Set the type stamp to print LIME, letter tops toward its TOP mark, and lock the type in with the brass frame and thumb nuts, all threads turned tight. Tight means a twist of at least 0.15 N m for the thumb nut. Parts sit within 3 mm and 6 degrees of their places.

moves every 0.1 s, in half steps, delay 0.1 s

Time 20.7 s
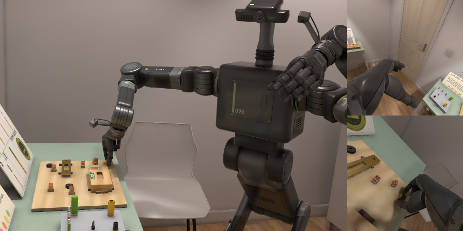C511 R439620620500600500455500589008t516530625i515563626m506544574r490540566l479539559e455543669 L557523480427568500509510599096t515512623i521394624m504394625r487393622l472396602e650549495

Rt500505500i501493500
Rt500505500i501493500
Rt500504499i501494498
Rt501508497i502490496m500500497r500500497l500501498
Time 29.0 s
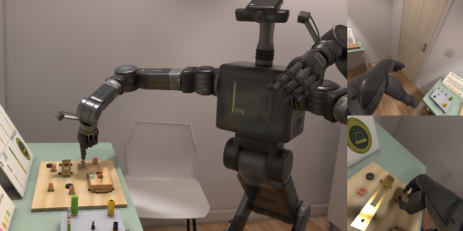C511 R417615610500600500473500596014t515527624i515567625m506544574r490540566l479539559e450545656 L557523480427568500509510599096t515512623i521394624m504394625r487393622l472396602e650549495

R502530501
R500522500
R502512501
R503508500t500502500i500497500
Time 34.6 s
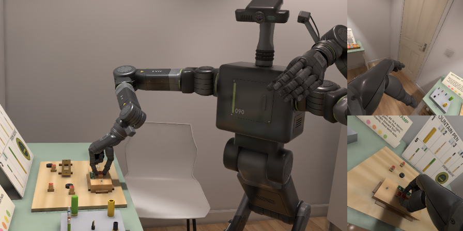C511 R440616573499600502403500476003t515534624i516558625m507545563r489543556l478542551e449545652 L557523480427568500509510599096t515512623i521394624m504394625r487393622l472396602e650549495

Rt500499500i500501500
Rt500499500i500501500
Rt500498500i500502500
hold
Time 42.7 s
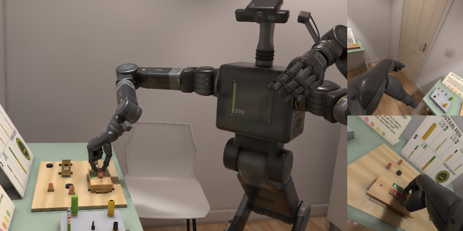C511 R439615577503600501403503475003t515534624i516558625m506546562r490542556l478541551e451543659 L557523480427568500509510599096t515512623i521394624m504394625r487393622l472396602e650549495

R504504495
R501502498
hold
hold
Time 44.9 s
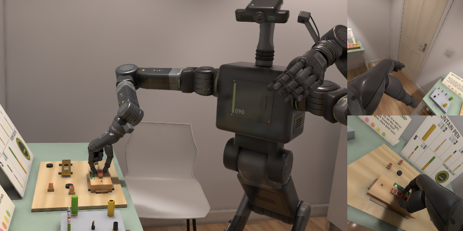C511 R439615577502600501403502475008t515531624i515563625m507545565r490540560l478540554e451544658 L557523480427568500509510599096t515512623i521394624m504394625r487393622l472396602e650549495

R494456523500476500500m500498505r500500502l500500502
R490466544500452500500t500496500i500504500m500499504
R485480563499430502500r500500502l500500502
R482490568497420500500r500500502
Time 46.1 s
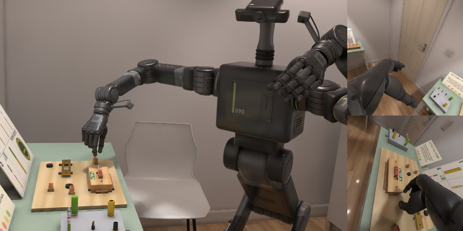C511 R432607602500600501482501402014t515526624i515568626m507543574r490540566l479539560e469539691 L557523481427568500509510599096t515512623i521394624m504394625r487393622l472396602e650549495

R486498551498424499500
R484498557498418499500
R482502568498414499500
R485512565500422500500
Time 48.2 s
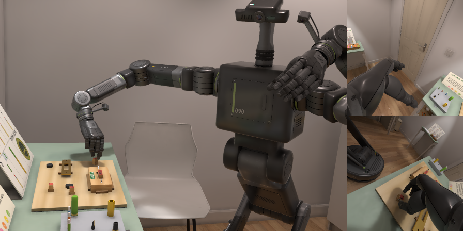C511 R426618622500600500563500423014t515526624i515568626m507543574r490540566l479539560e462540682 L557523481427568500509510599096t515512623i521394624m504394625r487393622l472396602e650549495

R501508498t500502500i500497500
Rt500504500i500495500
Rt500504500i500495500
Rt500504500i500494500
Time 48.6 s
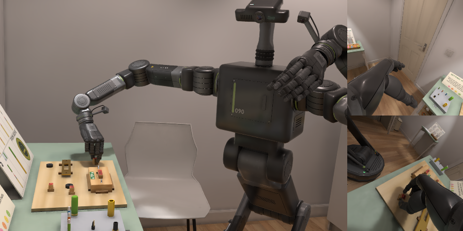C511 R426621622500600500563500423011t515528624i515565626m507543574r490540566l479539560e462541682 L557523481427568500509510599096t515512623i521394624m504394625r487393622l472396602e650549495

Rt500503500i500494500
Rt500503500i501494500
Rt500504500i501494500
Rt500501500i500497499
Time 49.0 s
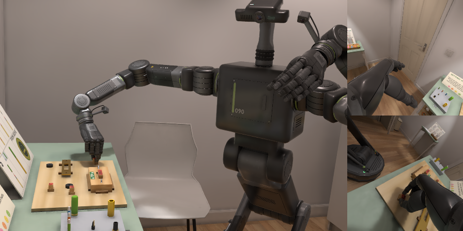C511 R426621622500600500563500423004t515532624i516559626m507543574r490540566l479539560e462541682 L557523481427568500509510599096t515512623i521394624m504394625r487393622l472396602e650549495

Rt501505498i501493497m500500499r500500499l500500499
Rt501508497i502491496m500500497r500500497l500500497
Rt501509497i501492497
R501492498t501510498m500500497r500500497l501500497
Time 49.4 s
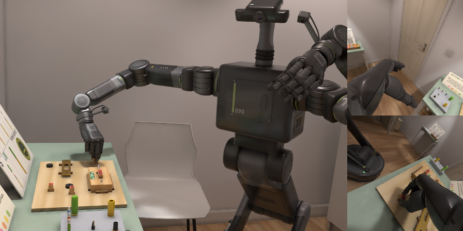C511 R426621622500600500563500423003t515532624i516557625m507543572r490540565l479539558e462541682 L557523481427568500509510599096t515512623i521394624m504394625r487393622l472396602e650549495

R501484498t501509498m500500497r500500497
R501470498500502500500m500500497l501501498
R501458498500506500500m500500497r500500497l500500498
R505448488502524501500
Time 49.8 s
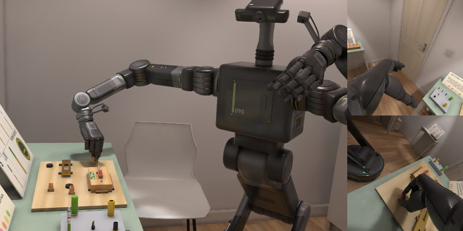C511 R426618622500600500563500422003t515533624i516557625m507544569r491540561l479540555e462540683 L557523481427568500509510599096t515512623i521394624m504394625r487393622l472396602e650549495

R508446478503544503500m500500497r499500497l500500498
R513456459504566501500e534500544
R516470443504580501500m500500497r500501498l500501498e530502533
R517484436504584501500e524498525
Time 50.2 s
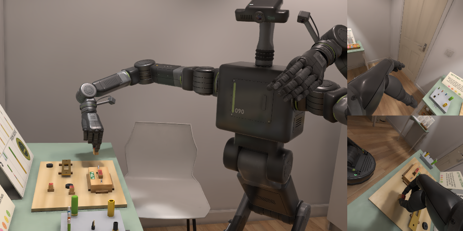C511 R427609618499600502541502409003t515533624i516557625m507544565r490540558l479540553e467540689 L557523481427568500509510599096t515512623i521394624m504394625r487393622l472396602e650549495

R514492442504582501500e512486510
R514496449504576501500m500501499r499501499l500501499
R514498452506574499500
R514498452504574498500
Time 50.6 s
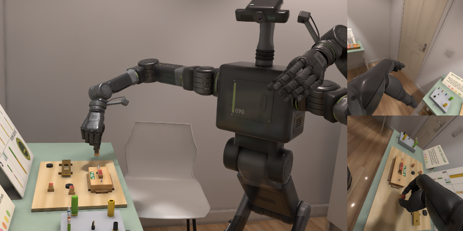C511 R430607608501600506489506401003t515533624i516557625m507544563r490541557l479541551e470538692 L557523481427568500509510599096t515512623i521394624m504394625r487393622l472396602e650549495

R512500451504574498500r500502499
R512500451504574498500
R511498446504578498500
R512498442504582495500
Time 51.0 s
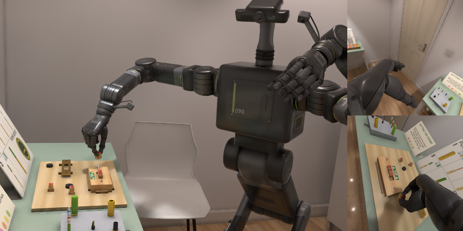C511 R433607599505600508444509418003t515533624i516557625m507545563r490543556l478541551e466538688 L557523481427568500509510599096t515512623i521394624m504394625r487393622l472396602e650549495

R514498436504584495500
R514502436503576497500
R514508442503562497500
R510516459501540498500e468506435
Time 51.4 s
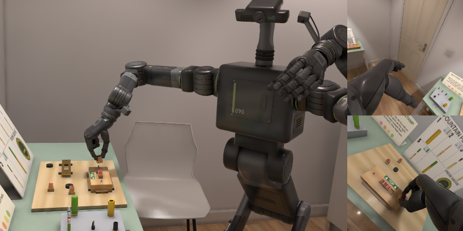C511 R436607587512599505410513457003t515533624i516557625m507545563r490543555l478541551e457541673 L557523480427568500509510599096t515512623i521394624m504394625r487393622l472396602e650549495

R505522481e485506464
R503522497e495500488
Re500504497
hold
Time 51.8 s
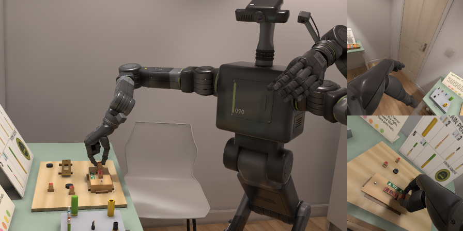C511 R437612582513599504404514474003t515533624i516557625m507545563r490543555l478541551e453543664 L557523480427568500509510599096t515512623i521394624m504394625r487393622l472396602e650549495

hold
hold
R499502494504506498500
R499504489505510497500
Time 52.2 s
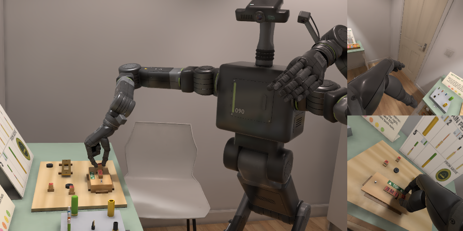C511 R437612582513599504404514474003t515533624i516557625m507545563r490543555l478541551e453543664 L557523480427568500509510599096t515512623i521394624m504394625r487393622l472396602e650549495

R499506489505508497500
R501506496
R500504500
R499502502
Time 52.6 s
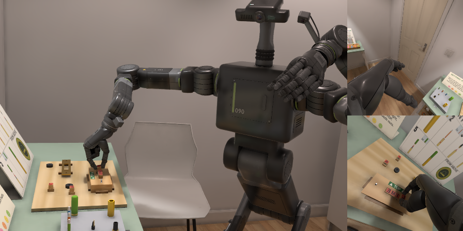C511 R437614580515599506404516478003t515533624i516557625m507545563r490543555l478541551e451544661 L557523480427568500509510599096t515512623i521394624m504394625r487393622l472396602e650549495

R500500500498500509500
R504502501497500516500
R509504502496500520500
R510506503495500519500
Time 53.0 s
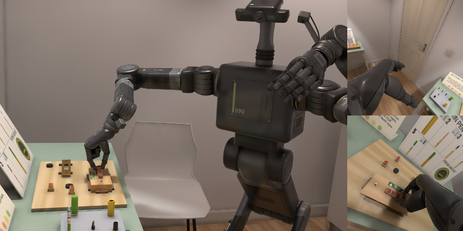C511 R437614580509599505403510478003t515532624i516557625m507545563r490543555l478541551e451544661 L557523480427568500509510599096t515512623i521394624m504394625r487393622l472396602e650549495

R509508502
R504508501498500506500
hold
R502504501
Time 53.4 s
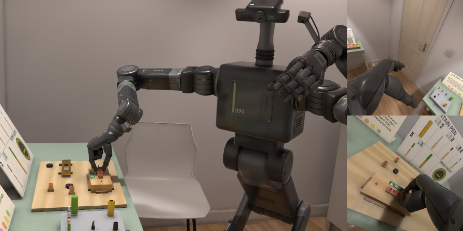C511 R438616581501600502402502478003t515533624i516557625m507545563r490543555l478541551e452545661 L557523480427568500509510599096t515512623i521394624m504394625r487393622l472396602e650549495

hold
hold
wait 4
R502498501
hold
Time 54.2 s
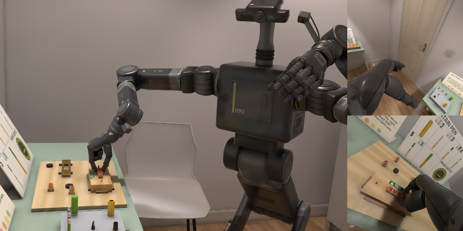C511 R438616581501600502402502478003t515533624i516557625m507545563r490543555l478541551e452545661 L557523480427568500509510599096t515512623i521394624m504394625r487393622l472396602e650549495

hold
Rt501505499i501496499
Rt500499500i500499500
Ri500501500
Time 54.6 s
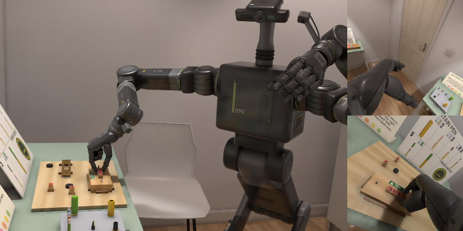C511 R438616581501600502402502478003t515533624i516558625m507545563r490543555l478541551e452545661 L557523480427568500509510599096t515512623i521394624m504394625r487393622l472396602e650549495

Rt500498500i500501500
Rt500498500i500502500
Rt500497500i499502500
Rt500499500
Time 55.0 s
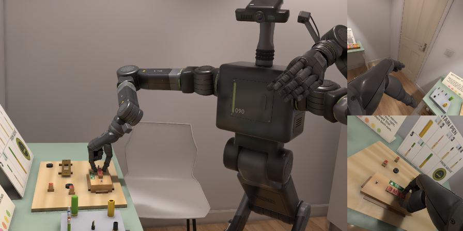C511 R438616581501600502402502478007t515530624i516559626m507545563r490543555l478541551e452545661 L557523480427568500509510599096t515512623i521394624m504394625r487393622l472396602e650549495

Ri499503500m500499503r500498502l500499502
Rt500501500m500500504r500499504l500499503
Rm500497505r500498507l501498506
R500492500i500501500m499499507l500500504
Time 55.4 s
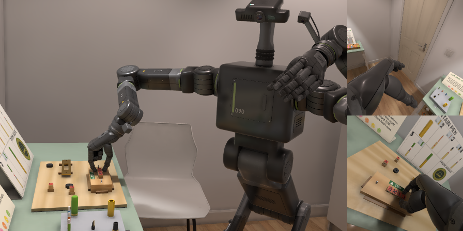C511 R438616581501600502402502478009t515529624i515563626m507544565r490542558l478541552e452545661 L557523480427568500509510599096t515512623i521394624m504394625r487393622l472396602e650549495

R500484500m499500505r500500504l500500502
R500472500m499501504r500500502l500500502
R502462501m500500502r500500502
R502462501m500500502r500500502
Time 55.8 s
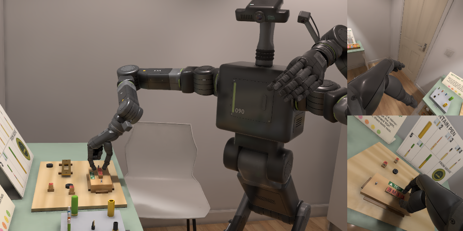C511 R438614581502600502402502478008t515530624i515564626m506543572r490541564l478540557e452545662 L557523480427568500509510599096t515512623i521394624m504394625r487393622l472396602e650549495

R500470500r500500502l501500501
R500484500m500501501r500499501
Rl500500501
hold
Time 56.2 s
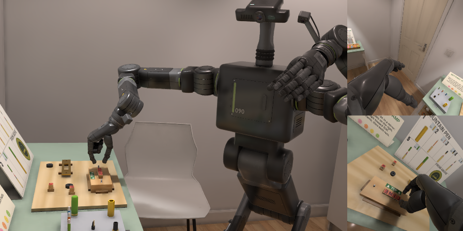C511 R438608581501600502402502478008t515530624i515564626m506543574r490541566l479540559e452544663 L557523480427568500509510599096t515512623i521394624m504394625r487393622l472396602e650549495

hold
Rt500499500i500502500
Rt500490502i499512502
Rt500475502i499527501
Rt500466500i500531499
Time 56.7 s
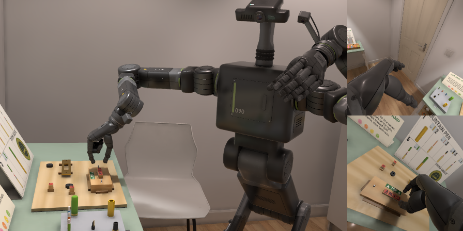C511 R438608581501600502402502478019t515524626i515572627m506544574r490540566l478540559e452544663 L557523480427568500509510599096t515512623i521394624m504394625r487393622l472396602e650549495

Rt501470497i501528496
Rt500481496
hold
Rt500497499
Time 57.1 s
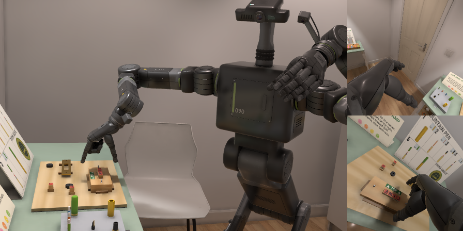C511 R438608581501600502402502478069t515490623i515604624m506544574r490540566l478540559e452544663 L557523480427568500509510599096t515512623i521394624m504394625r487393622l472396602e650549495

hold
Rt500504501i500496501
R491498508t500512502i500488502
R475500518t500515501i500484498
R448504535500498500500t500514496i500487494
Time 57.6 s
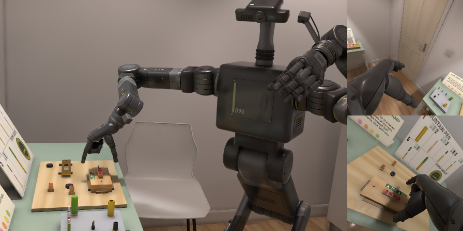C511 R437608581501600502402502478064t515493624i515600625m506544574r490540566l478540559e452544663 L557523480427568500509510599096t515512623i521394624m504394625r487393622l472396602e650549495

R426506548499498502500t500511490i500489487
R404508563497496500500t501512483i501489485
R393510570496496502500t501508488i500496492
R396514570497496503500t500505492i500497495
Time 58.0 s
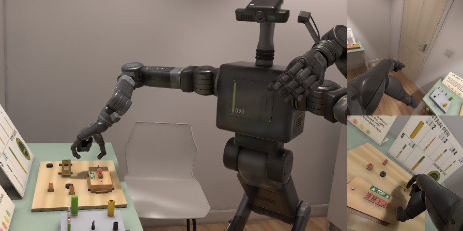C511 R424610589501600502403502477035t516511615i516580612m506544574r490540566l478540559e455542671 L557523480427568500509510599096t515512623i521394624m504394625r487393622l472396602e650549495

R409518560497496503500t499501500i499500500
R432528545t499499500i500500499
R456540528499498502500t499500500
R481544513t500503499i500497499m500500499r500500499l501500499
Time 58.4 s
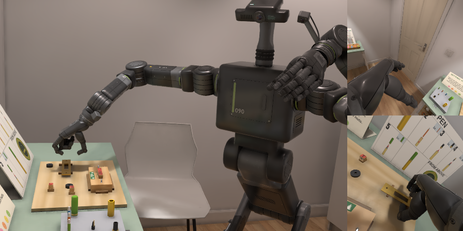C511 R406613601501600500403501474030t516515609i516578609m506544574r490540566l478540559e459541677 L557523481427568500509510599096t515512623i521394624m504394625r487393622l472396602e650549495

R495538503t501505499i501495499m500500497r500500497l501500497
R500522500m500500497
Rt500499499i500501500m500500501r500500501l500499502
Rt500498499l500499502
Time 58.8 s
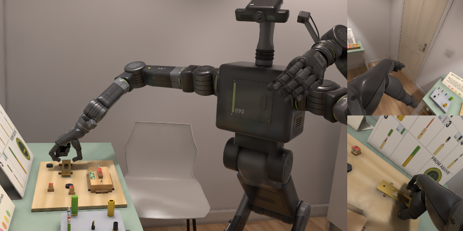C511 R403621602500600500404500473024t516519607i517574607m506544572r490540563l479540557e458542675 L557523480427568500509510599096t515512623i521394624m504394625r487393622l472396602e650549495

Rl500500502
Rm500500501
R501502498l500500501
R501514498
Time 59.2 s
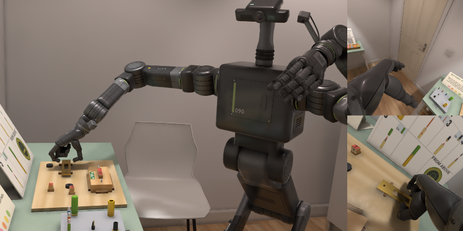C511 R403621602500600500404500474027t516517606i516576608m506544574r490540566l479539559e458542675 L557523480427568500509510599096t515512623i521394624m504394625r487393622l472396602e650549495

R501526498
R501526498
R501520498
R501512498
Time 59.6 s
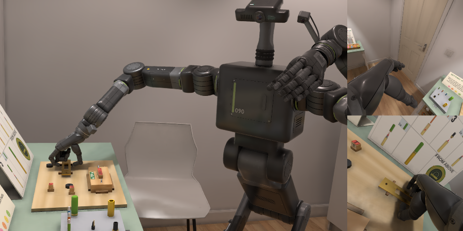C511 R403626602500600500404500473027t516517606i516576608m506544574r490540566l478539560e457543674 L557523480427568500509510599096t515512623i521394624m504394625r487393622l472396602e650549495

R503506500t500504500i500496500
Rt500505500i500495500
Ri501495500
Ri501495500
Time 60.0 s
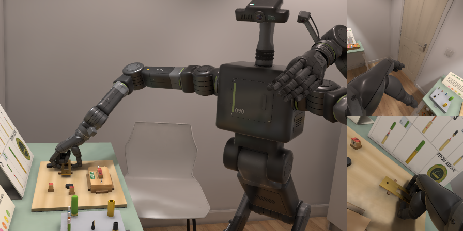C511 R403627602500600500404500474022t516521606i517572608m506544574r490540566l478539560e457544673 L557523480427568500509510599096t515512623i521394624m504394625r487393622l472396602e650549495

Rt501501500i501495500
Rt501501500i499500500
Rt501503500i500501500
Rt501504500
Rt500501500i500499500
